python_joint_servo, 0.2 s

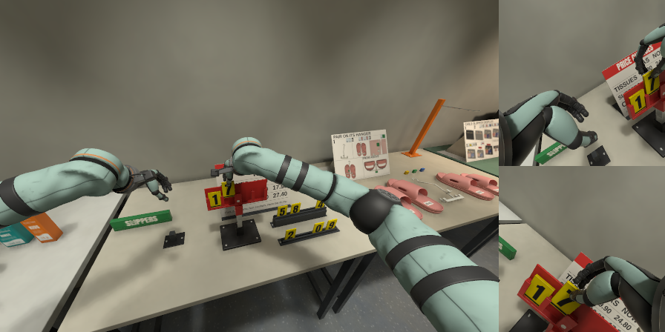R joints 83 24 -56 81 71 -84 84, 574 75 284, 10 20 -98, 96 25 15, 12, tips 13 30 105, 21 55 105, 8 55 106. L joints 59 82 -43 123 86 -79 103, 492 249 302, 15 -31 -94, -97 -25 -7, 26, tips 13 -20 105, 20 -59 105, 5 -58 105. Torso joints 324. Base. Camera 112 2 627, 86 0 -52, 0 -100 0
right.servo_j([1.453, 0.414, -0.984, 1.418, 1.244, -1.468, 1.475])
right.gripper.move(0.012)
right.move_thumb(0.013, 0.030, 0.105)
right.move_index(0.021, 0.055, 0.105)
right.move_middle(0.008, 0.055, 0.106)
left.servo_j([1.036, 1.426, -0.743, 2.140, 1.492, -1.383, 1.800])
left.gripper.move(0.026)
left.move_thumb(0.013, -0.020, 0.105)
left.move_index(0.020, -0.059, 0.105)
left.move_middle(0.005, -0.058, 0.105)
torso.move(0.324)
base.move(0.000, 0.000, 0.000)

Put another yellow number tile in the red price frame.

right.servo_j([1.429, 0.408, -0.995, 1.419, 1.213, -1.446, 1.473])
right.gripper.move(0.011)
right.move_thumb(0.013, 0.032, 0.105)
left.servo_j([1.036, 1.426, -0.743, 2.139, 1.492, -1.383, 1.799])
left.move_thumb(0.013, -0.019, 0.105)
left.move_middle(0.005, -0.058, 0.106)
